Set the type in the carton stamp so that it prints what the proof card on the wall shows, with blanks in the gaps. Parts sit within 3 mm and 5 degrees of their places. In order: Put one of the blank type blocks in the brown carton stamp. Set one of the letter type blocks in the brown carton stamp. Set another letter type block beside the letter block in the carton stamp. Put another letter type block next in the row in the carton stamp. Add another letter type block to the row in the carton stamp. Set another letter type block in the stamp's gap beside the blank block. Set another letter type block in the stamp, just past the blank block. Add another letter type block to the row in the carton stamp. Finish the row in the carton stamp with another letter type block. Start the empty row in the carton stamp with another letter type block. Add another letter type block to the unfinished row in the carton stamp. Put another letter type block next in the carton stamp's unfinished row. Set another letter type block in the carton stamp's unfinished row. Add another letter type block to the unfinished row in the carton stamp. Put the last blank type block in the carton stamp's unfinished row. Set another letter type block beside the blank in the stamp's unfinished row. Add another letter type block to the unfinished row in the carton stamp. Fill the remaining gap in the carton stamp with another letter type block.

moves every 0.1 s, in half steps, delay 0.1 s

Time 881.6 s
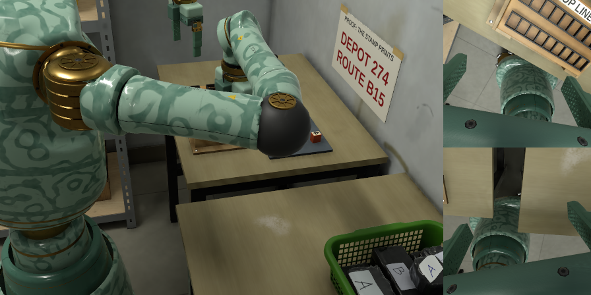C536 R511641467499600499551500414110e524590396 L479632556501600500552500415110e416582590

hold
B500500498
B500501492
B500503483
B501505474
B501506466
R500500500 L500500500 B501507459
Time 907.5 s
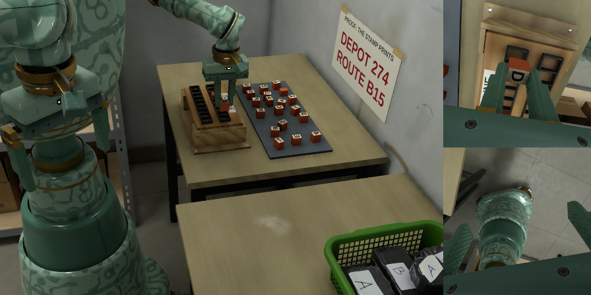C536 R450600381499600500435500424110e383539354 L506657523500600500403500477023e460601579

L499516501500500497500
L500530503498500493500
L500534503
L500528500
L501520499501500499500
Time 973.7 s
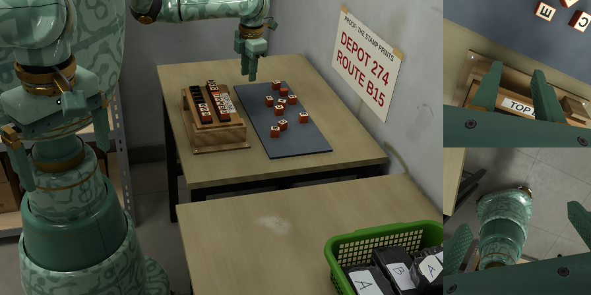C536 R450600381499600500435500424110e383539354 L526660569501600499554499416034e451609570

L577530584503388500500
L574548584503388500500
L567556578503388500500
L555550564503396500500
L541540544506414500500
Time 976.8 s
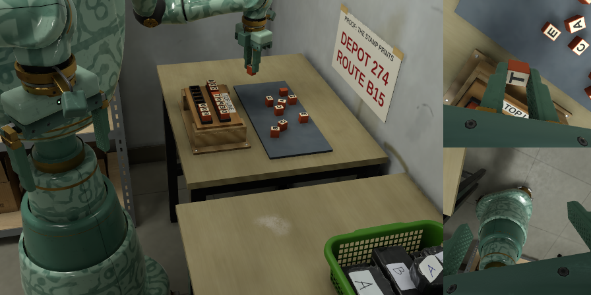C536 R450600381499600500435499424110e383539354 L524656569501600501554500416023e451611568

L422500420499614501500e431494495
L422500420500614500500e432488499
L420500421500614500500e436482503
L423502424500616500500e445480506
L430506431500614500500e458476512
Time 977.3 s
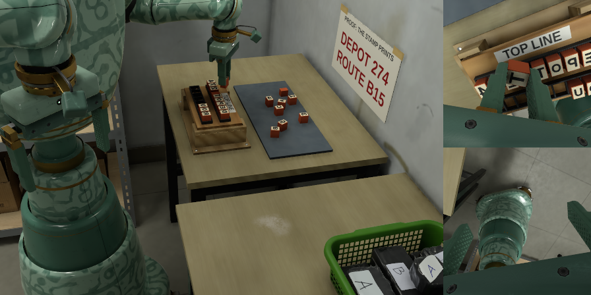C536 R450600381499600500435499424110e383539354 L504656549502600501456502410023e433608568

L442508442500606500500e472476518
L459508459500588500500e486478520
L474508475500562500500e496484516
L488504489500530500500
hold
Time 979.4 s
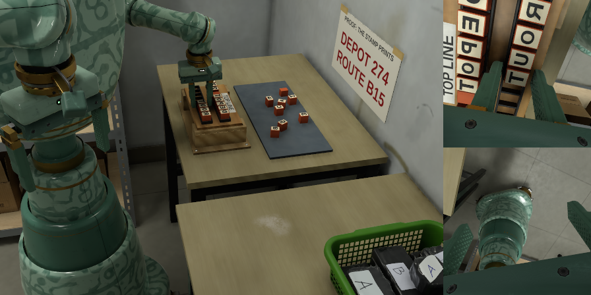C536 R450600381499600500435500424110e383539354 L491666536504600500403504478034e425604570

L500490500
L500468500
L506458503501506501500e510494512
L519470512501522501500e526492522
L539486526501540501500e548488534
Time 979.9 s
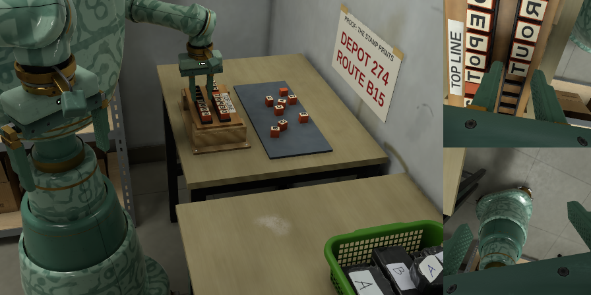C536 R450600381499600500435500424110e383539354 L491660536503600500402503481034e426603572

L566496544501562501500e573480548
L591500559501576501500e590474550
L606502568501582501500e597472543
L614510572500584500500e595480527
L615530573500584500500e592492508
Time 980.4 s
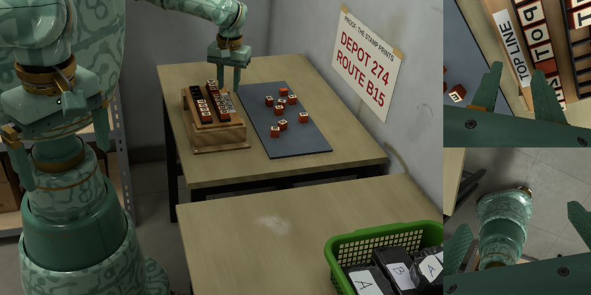C536 R450600381499600500435500424110e383539354 L513660549502600500409501541034e445597582

L609550571500582500500e587504489
L599556564500582500500e583508479
L581552552500578500500
L558540538501564499500
L533528523501546499500
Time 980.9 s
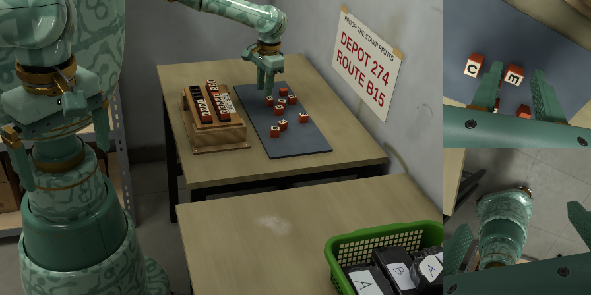C536 R450600381499600500435500424110e383539354 L538672565499600499458500591034e468597581

L513516510
hold
hold
hold
hold
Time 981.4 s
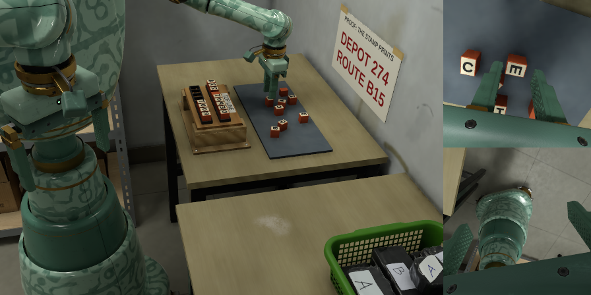C536 R450600381499600500435500424110e383539354 L541674567500600500472500596034e473598579

L503518500499500499500
L504534498
L503530497500500497500
L500516500500500497466
L500506500
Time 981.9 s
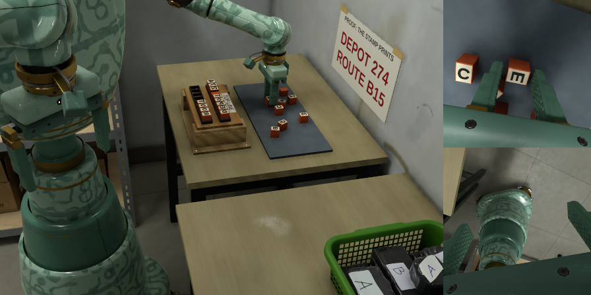C536 R450600381499600500435499424110e383539354 L542680567501600500472501596033e474600576

hold
hold
L499498501
L499478501
L497452500500498500500
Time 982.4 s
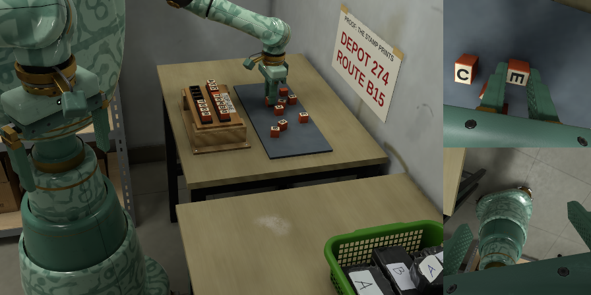C536 R450600381499600500435500424110e383539354 L542680567501600499472501596023e473600576

L487430493500484500500e481476529
L468420484499466501500e464476532
L438420469499444501500e444476535
L410428456500426503500e427478533
L388448446500418503500e413488522
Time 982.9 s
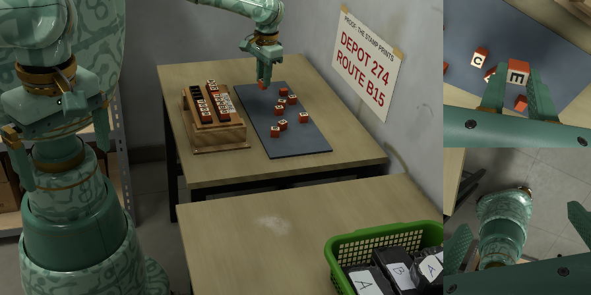C536 R450600381499600500435499424110e383539354 L533661563502600500445502583023e465594584

L381472442499416501500e410498508
L380488438499416501500e405506495
L380496438499416501500e403512483
L390502442499416501500e404518470
L405508452497418500500e410520458
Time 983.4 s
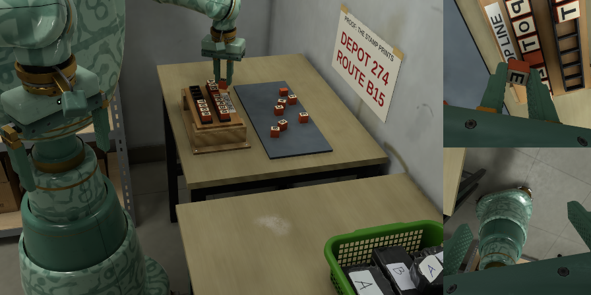C536 R450600381499600500435499424110e383539354 L503656548503600501403503524023e441594585

L428510462497430500500e425520457
L454510476499450501500e448516465
L477506486499472501500
hold
hold
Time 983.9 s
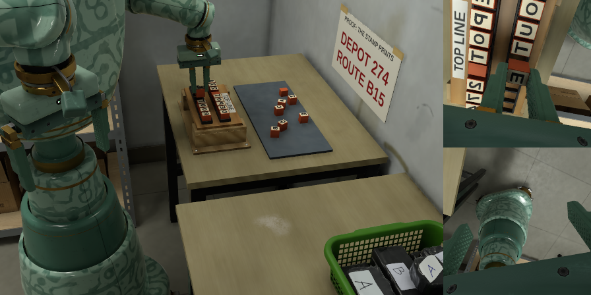C536 R450600381499600500435500424110e383539354 L489658541503600500403503477023e424598576

hold
L500516500501500499500
L499530501503500497500
L500534500
L500526500
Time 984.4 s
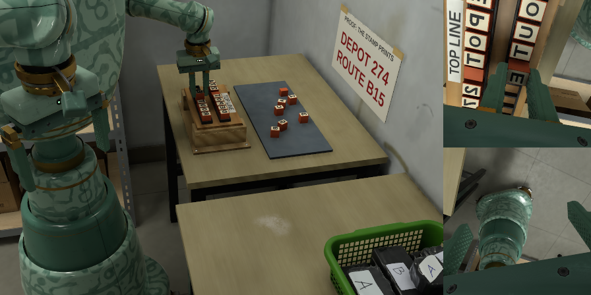C536 R450600381499600500435500424110e383539354 L489662541504600501403504477023e423599575

L500518500
L499512499
hold
L499502501
hold
hold
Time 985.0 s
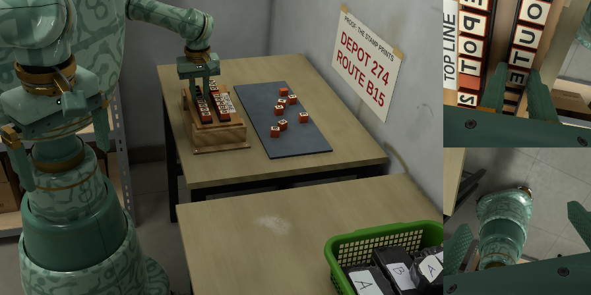C536 R450600381499600500435500424110e383539354 L490666541504600501403504477023e423600573

L500500500
hold
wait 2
L500500500500500500511
hold
hold
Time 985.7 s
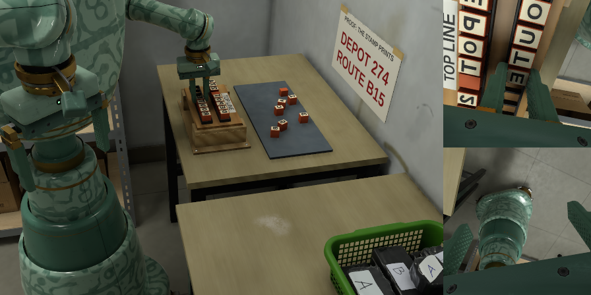C536 R450600381499600500435500424110e383539354 L490666541504600501403504477024e423600573

hold
L499490501
L499470501
L504460504
L516472509
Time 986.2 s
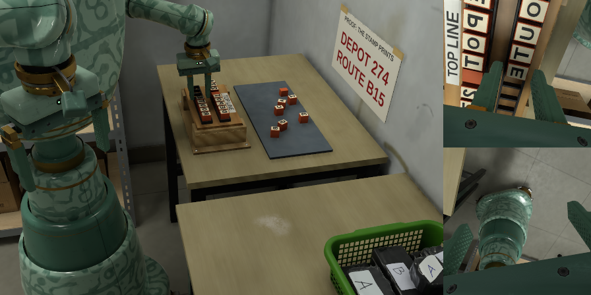C536 R450600381499600500435500424110e383539354 L489662541504600501403504477034e423599574

L533488523
L558498538499498501500e549504516
L579500553e566506518
L595500563500498503500e577504521
L599500567e583500518
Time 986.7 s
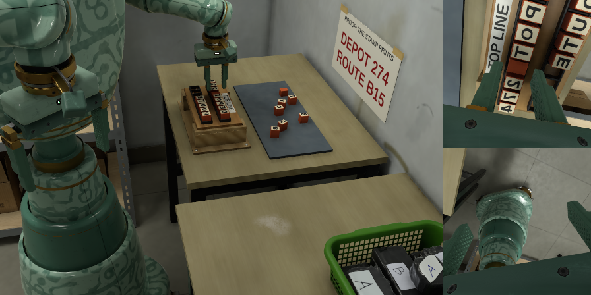C536 R450600381499600500435500424110e383539354 L503659550503600501403503476034e433599579

L601500565500498500500e582498512
L599500567500498500500e581498508
L599500567500498500500e585496503
L599510567500498500500e588498495
L601532565501498501500e593504481
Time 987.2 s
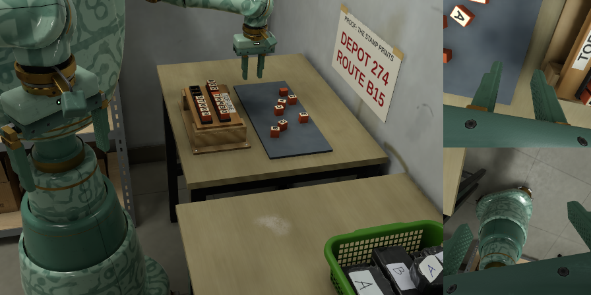C536 R450600381499600500435500424110e383539354 L530659567501600500403501475034e455598582

L595550563501498501500
L586558557
L572554546501498499500
L550542534
L530528523
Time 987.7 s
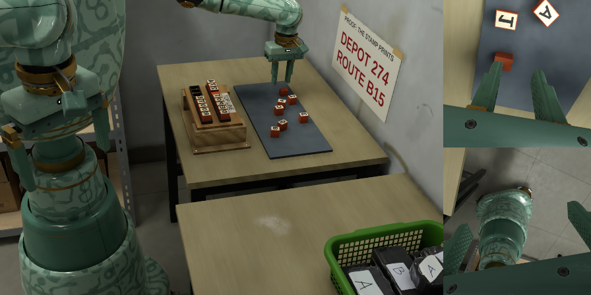C536 R450600381499600500435500424110e383539354 L552672582499600499404499472034e480599574

L512514511
L503504503
hold
hold
hold
L497522500501500499500
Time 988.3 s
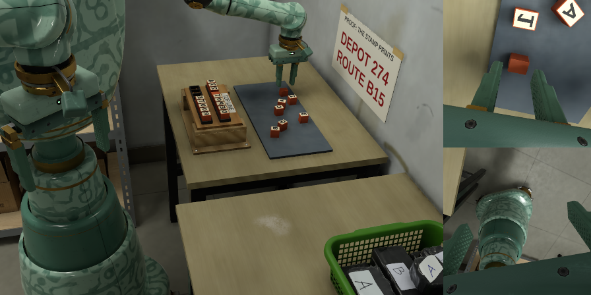C536 R450600381499600500435500424110e383539354 L555674584500600500404500472034e486598571

L497538500
L497534500501500499500
L500518500501502499466
L500508500
hold
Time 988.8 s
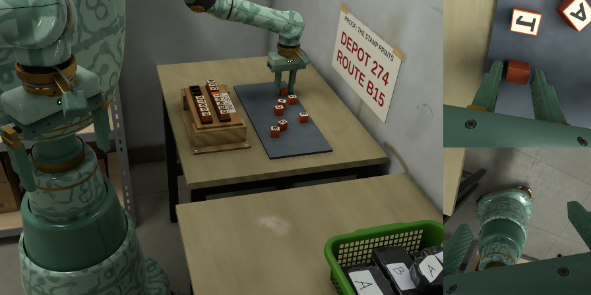C536 R450600381499600500435500424110e383539354 L554680584501600501404501473023e487600568

hold
L499498501
L499478501
L497452500
L486430492
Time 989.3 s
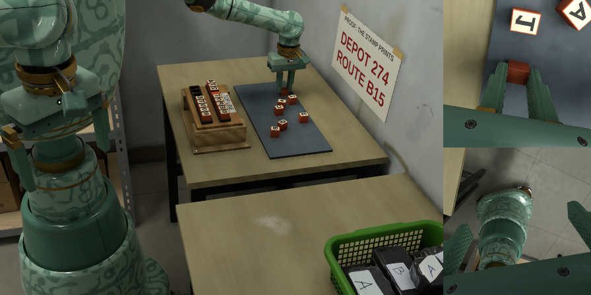C536 R450600381499600500435499424110e383539354 L554679584501600501404502473023e487599569

L467420482
L437420465e418494546
L408426449e399496542
L388448438499502501500e391498534
L379470432e392498521
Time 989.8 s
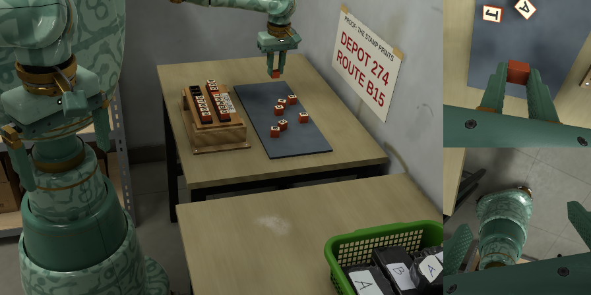C536 R450600381499600500435499424110e383539354 L543660577503600502404503474023e469597580

L374488430499502501500e393500508
L375496428499502501500e394500498
L377500430e396500490
L379500430497502500500e398498483
L388502435e403496477
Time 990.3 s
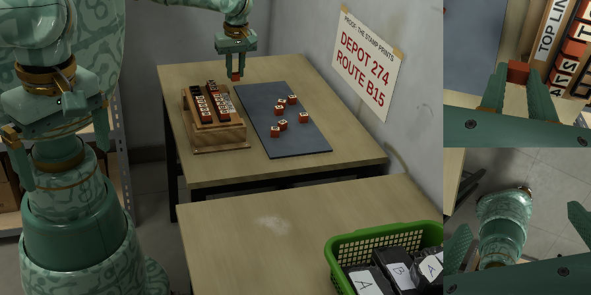C536 R450600381499600500435499424110e383539354 L511656559503600502403503475023e441597582

L402506443499502501500e416496472
L428510457499502501500
L454510473
L477506486
hold
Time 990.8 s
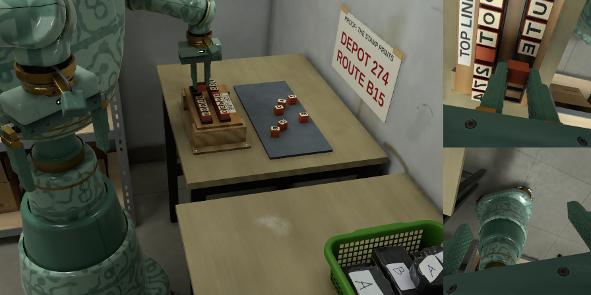C536 R450600381499600500435500424110e383539354 L489658547503600501403503477023e421596576

hold
hold
L499514501
L499530501
L499534499
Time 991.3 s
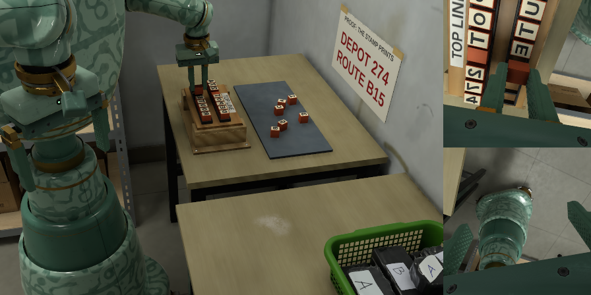C536 R450600381499600500435500424110e383539354 L488660546503600501403503477023e420596575

L500528500499502499500
L500518500
L499512501500500500500
L497506500
hold
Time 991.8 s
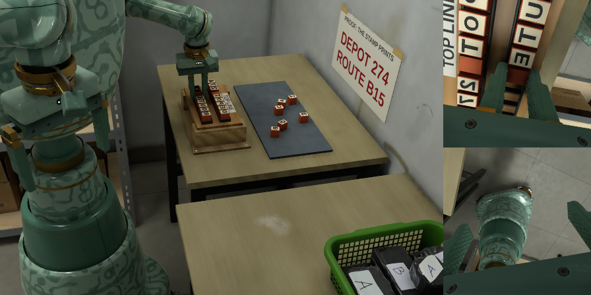C536 R450600381499600500435500424110e383539354 L488666546503600500403503478023e420598573

hold
L497500500500500500511
Le498504496
L500496500
L503476500
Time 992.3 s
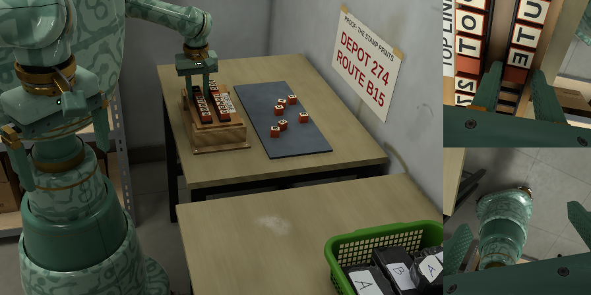C536 R450600381499600500435500424110e383539354 L488666546503600501403503478034e419598573

L503458500499496501500
L508462497499478501500e508504500
L521480492499454501500e515524481
L543494483499424501500e534548464
L563500477499402501500e555564453
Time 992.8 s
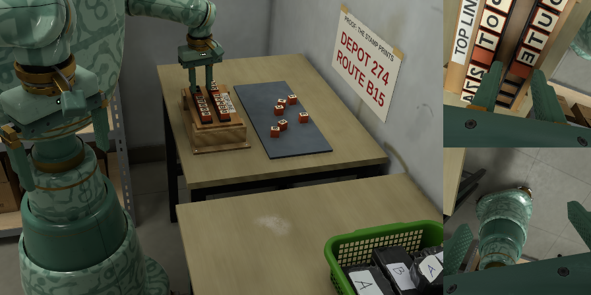C536 R450600381499600500435500424110e383539354 L491659545503600500410503456034e421600573

L576500473499392501500e569570444
L581500470499390501500e578564439
L583500468499388501500e582556434
L584500470499386501500e583548427
L584498470499388501500e581540423
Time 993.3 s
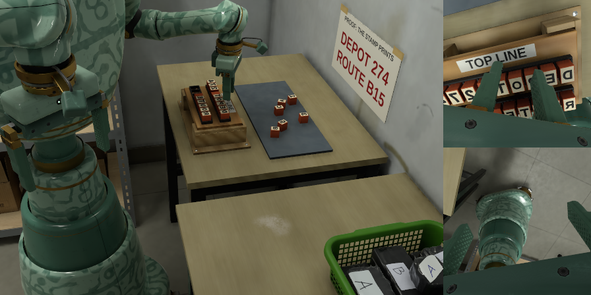C536 R450600381499600500435500424110e383539354 L511659538501600500487500401034e439616558

L583502468500390500500e580532416
L581524470501390501500e574524416
L581546470500388500500e569514422
L574554471500388500500e560504431
L564554476500390500500e554498441
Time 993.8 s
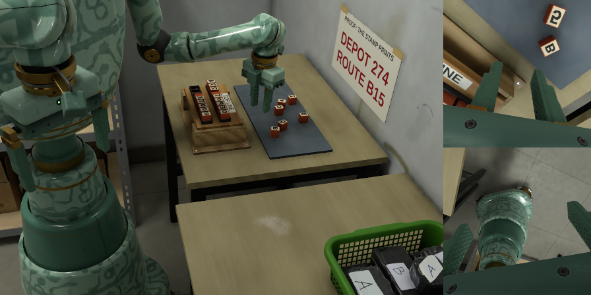C536 R450600381499600500435500424110e383539354 L533666530500600500577500436034e460623537

L548544485501408499500
L531532491501430499500
L514516497501462499500
L503506500
hold
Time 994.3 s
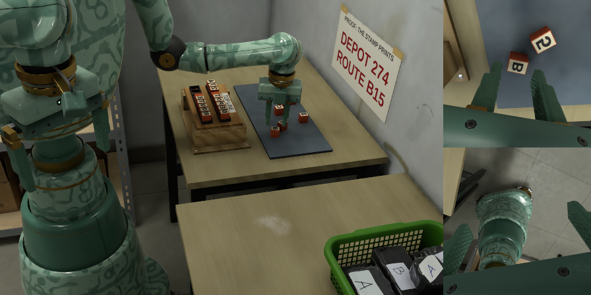C536 R450600381499600500435500424110e383539354 L542674526499600500600501493034e470623526

hold
L499522501501500499500
L499540501503498500500
L499536501
L500518500500500500466
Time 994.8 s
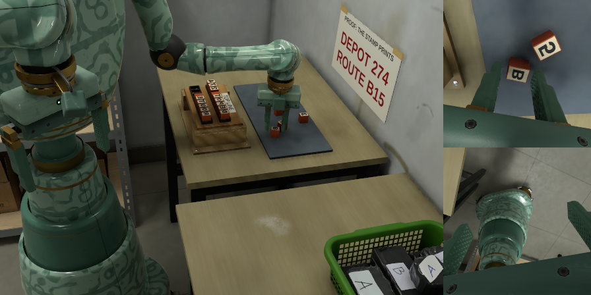C536 R450600381499600500435500424110e383539354 L542679526499600501600501494034e469623527

L500508500
hold
hold
L497498500
L499478501
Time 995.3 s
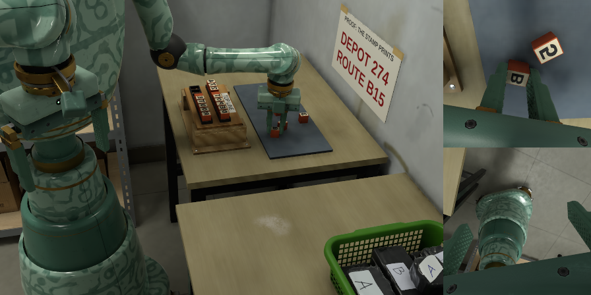C536 R450600381499600500435500424110e383539354 L542680526500600501600501494023e470622527

L499452501500502500500
L490430504500522500500e493502493
L478420509500546500500e484504502
L455420521500576500500e469506515
L436428530499600501500e455506527
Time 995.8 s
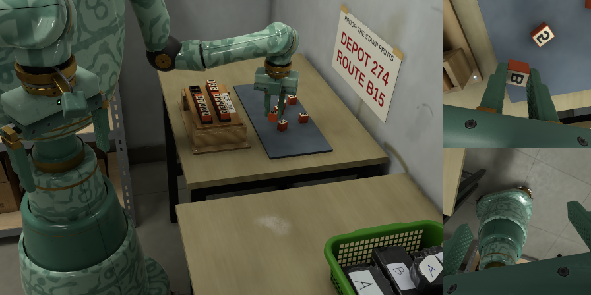C536 R450600381499600500435500424110e383539354 L539665528501600501596499472023e467623526

L422450536499610501500e439504550
L416470539501612501500
L413486542501614501500
L412496540500614500500
L412500540500612500500e409466587
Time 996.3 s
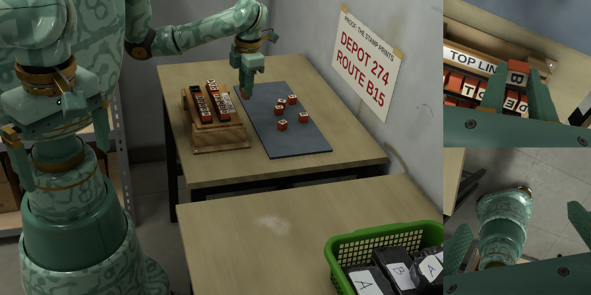C536 R450600381499600500435500424110e383539354 L519656537502600501529501404023e451623541

L412500540500612500500e407458575
L412500540501612501500e408450565
L413500539501612501500e408442559
L422504536501612499500e416436550
L434508531501610499500e428438541
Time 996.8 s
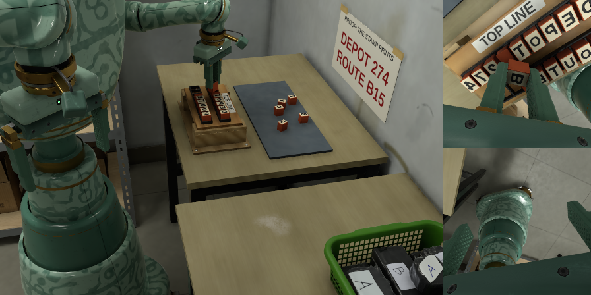C536 R450600381499600500435500424110e383539354 L496656547502600501434502425023e426611560

L453508524501592499500e451450531
L468508514501570501500e469464523
L483506506501540501500
L494502503
hold
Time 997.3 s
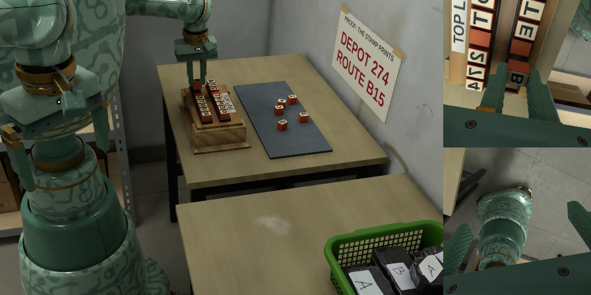C536 R450600381499600500435500424110e383539354 L487658551502600501403502478023e415600568

hold
L500514500500500497500
L499530501
L499534501
L500528500499500499500
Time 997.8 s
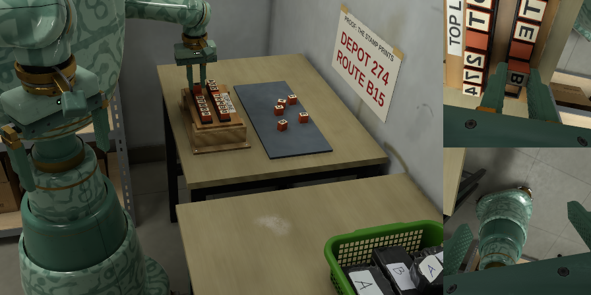C536 R450600381499600500435500424110e383539354 L487662552503600501403503478023e414600566

L500520500
L499512501
hold
hold
hold
L500500500500500500510
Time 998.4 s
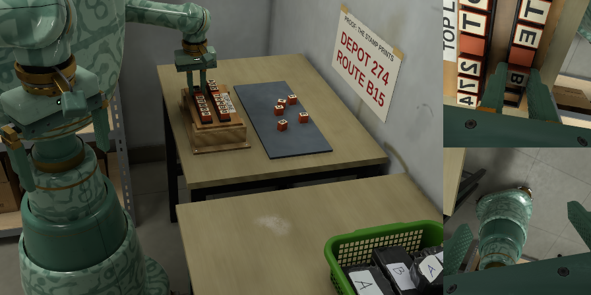C536 R450600381499600500435500424110e383539354 L487666552504600500403504478023e413601565

L500500500500500500509
hold
hold
L500488500
L500466500e499494507
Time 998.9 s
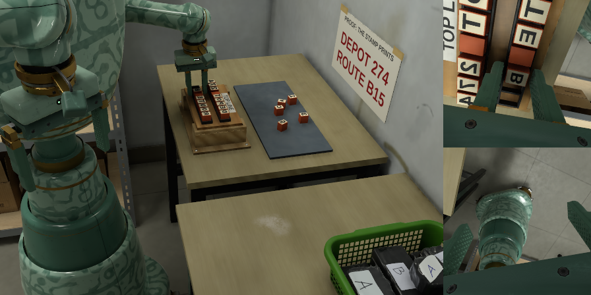C536 R450600381499600500435500424110e383539354 L487666552504600500403504478032e414601565

L507460504e507496513
L523476508e526504516
L553494514500498503500e556518523
L585502523500496503500e588526526
L611502531500496503500e613526530
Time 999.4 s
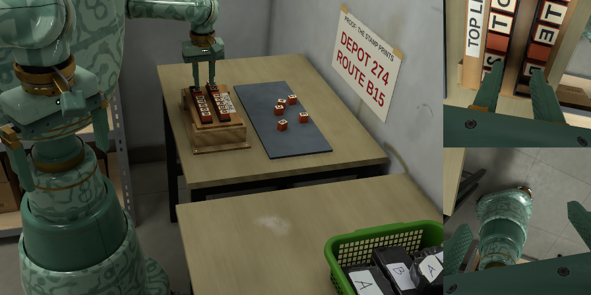C536 R450600381499600500435500424110e383539354 L494660554503600500403503477032e419602568

L624502535501496501500e624518527
L631500536500496500500e629512518
L632500535500496500500e630504508
L632512535500496500500e629502492
L634536536500496500500e628502475
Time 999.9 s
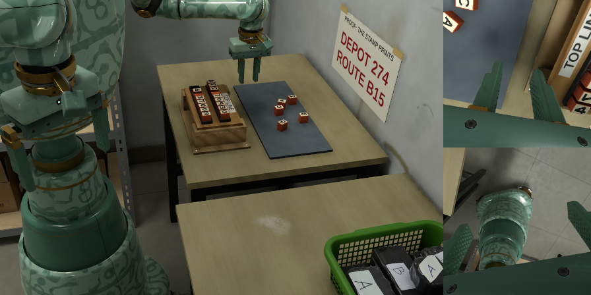C536 R450600381499600500435500424110e383539354 L528660563501600500404501473032e451606574

L625554534500496500500
L613558530501496501500
L588550523503496500500
L563538518
L536526509
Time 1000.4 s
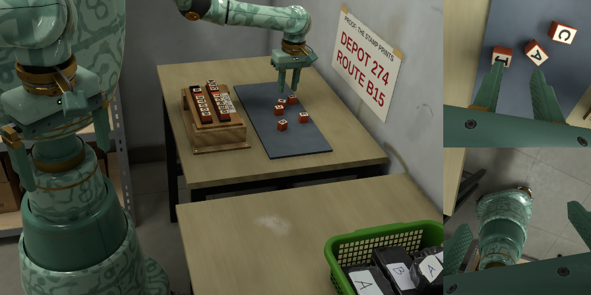C536 R450600381499600500435500424110e383539354 L556673570499600499405499469032e483604565

L514512505
L501504501501500499500
hold
hold
hold
L500516500500498497500
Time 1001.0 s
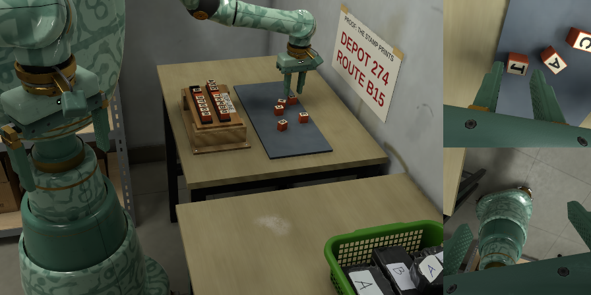C536 R450600381499600500435500424110e383539354 L559675571500600500405500468032e489603562

L500530500501498496500
L500530500
L501516499500500500468
L500506500500500500500
hold
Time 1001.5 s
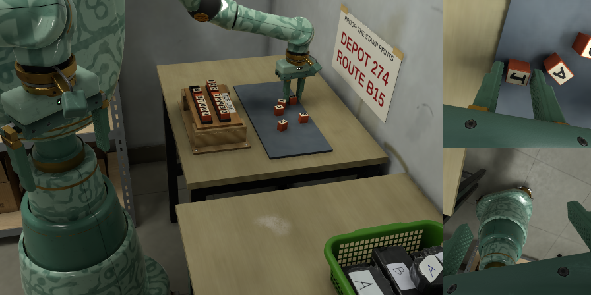C536 R450600381499600500435500424110e383539354 L559680571501600500405501468030e490603560

hold
L500496500
L500476500
L497452500
L483430498
